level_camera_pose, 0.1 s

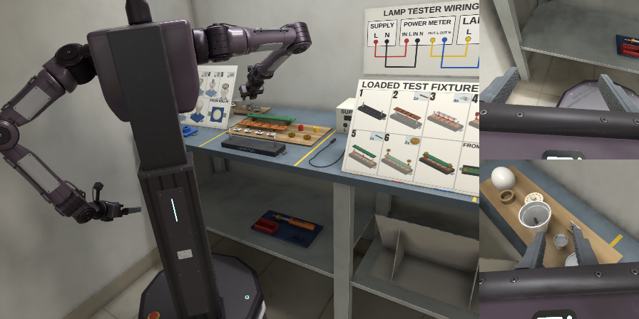R -10 462 1731, -20 58 79, 97 0 25, 38. L -535 696 1164, 40 47 78, 89 0 -46, 110. Base. Camera 1347, -5 42 91, 99 12 0
R497615683480558579597500525038 L366674541540547578589500454110 B500500500

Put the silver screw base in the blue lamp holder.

R497622686
